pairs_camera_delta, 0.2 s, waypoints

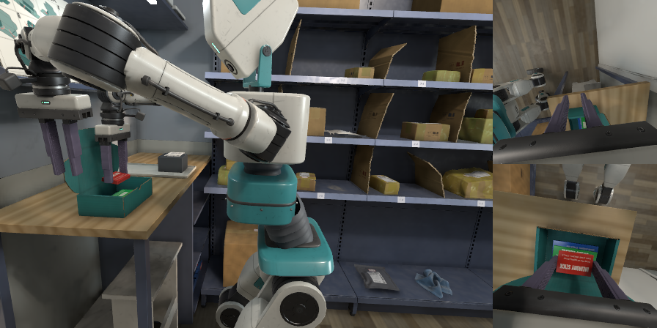R -424 37 875, -4 98 21, -4 21 -98, 83. L -406 12 611, -3 94 33, -100 -5 3, 30. Base. Camera 339, 4 -98 -21

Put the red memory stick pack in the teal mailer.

R: position x=-3 y=+27 z=+6 grip=-4 | L: rotation rx=+0.0 ry=-0.2 rz=+0.1 | base forward=+0 left=+0 turn_left=+0.0
